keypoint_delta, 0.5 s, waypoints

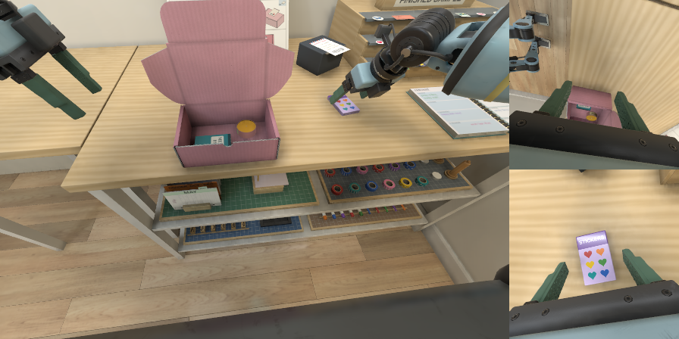R 266 322 497, -14 86 49, 96 0 28, 88. L -307 207 315, 29 96 2, -11 1 99, 70. Base. Camera 1162, 0 80 60, 100 0 0

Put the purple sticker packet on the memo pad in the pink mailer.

R501521499500500498499500500 L500500500 B500500500
